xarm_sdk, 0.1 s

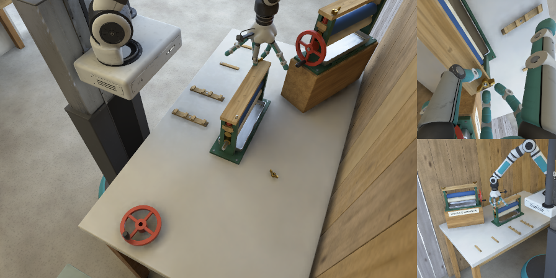R 422 330 233, 0 0 -100, -10 99 0, 36, tips 0 -29 147, 111 -36 131, 14 20 147, -15 20 146, -113 -37 129. Base. Camera 665 -555 928, -27 53 -80, 89 46 0
arm.set_servo_cartesian([422.4, 330.2, 232.8, -179.9, -0.2, -174.2])
arm.set_gripper_position(194)
arm.move_thumb(0.0, -28.5, 146.6)
arm.move_index(111.0, -35.9, 130.9)
arm.move_middle(14.4, 20.0, 146.6)
arm.move_ring(-14.8, 20.2, 146.3)
arm.move_little(-113.2, -36.7, 128.6)
base.move(0.0, 0.0, 0.0)

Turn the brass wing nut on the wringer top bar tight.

arm.set_servo_cartesian([423.6, 328.9, 232.8, -179.8, -0.1, -174.2])
arm.set_gripper_position(179)
arm.move_thumb(0.0, -28.2, 146.5)
arm.move_index(113.8, -37.0, 128.1)
arm.move_middle(14.4, 19.0, 146.6)
arm.move_ring(-13.8, 20.3, 146.3)
arm.move_little(-113.2, -36.7, 129.6)
base.move(0.2, 0.0, 0.0)
